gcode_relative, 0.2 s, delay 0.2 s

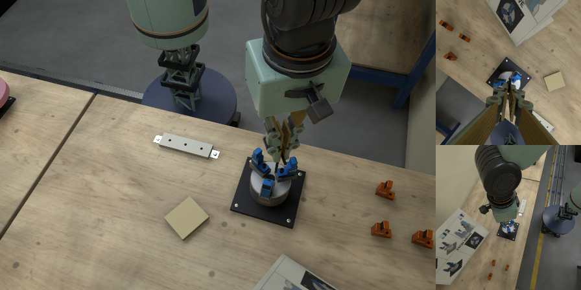R 552 -646 219, 0 0 -100, -86 -52 0, 4. Camera 582 -992 778, -22 48 -85, 95 32 -6

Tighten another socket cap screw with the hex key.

G91 G1 X1.5 Y2.2 Z0.8 A0.0 B0.0 C18.2 S0.0
